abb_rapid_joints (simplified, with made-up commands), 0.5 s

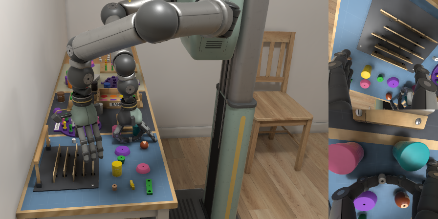R joints 79 -16 -115 83 -67 -5 0, 337 147 3, -6 -1 -100, -98 -18 6, 9, tips 0 -16 128, 23 90 139, 0 11 129, -23 90 139. L joints 105 52 -126 105 -65 3 -108, 495 324 111, -1 0 -100, 37 -93 0, 126, tips 0 76 145, 23 -74 147, 0 -74 147, -23 -74 147. Torso joints 784. Base. Camera 421 1310 723, -16 -88 -44, -99 15 5
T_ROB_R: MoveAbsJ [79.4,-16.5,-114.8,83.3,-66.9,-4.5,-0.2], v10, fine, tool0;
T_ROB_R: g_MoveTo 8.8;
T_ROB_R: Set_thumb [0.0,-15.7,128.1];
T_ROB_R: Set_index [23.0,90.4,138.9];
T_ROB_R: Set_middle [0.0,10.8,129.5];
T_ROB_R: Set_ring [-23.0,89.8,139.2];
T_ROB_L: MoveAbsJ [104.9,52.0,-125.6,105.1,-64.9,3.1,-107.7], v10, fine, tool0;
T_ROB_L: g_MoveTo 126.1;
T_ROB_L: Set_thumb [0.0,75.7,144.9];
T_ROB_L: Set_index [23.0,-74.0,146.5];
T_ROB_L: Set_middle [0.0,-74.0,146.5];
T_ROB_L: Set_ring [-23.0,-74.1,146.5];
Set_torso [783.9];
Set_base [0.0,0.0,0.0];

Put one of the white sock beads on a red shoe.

T_ROB_R: MoveAbsJ [85.6,-8.3,-109.4,98.4,-71.4,-4.2,5.5], v200, fine, tool0;
T_ROB_R: g_MoveTo 0.0;
T_ROB_R: Set_thumb [0.0,-12.7,126.6];
T_ROB_R: Set_index [23.0,84.0,142.7];
T_ROB_R: Set_middle [0.0,6.5,127.3];
T_ROB_R: Set_ring [-23.0,80.5,144.7];
T_ROB_L: MoveAbsJ [104.5,51.8,-125.7,104.9,-64.5,2.8,-107.6], v10, fine, tool0;
Set_torso [787.9];
Set_base [0.1,0.1,0.0];
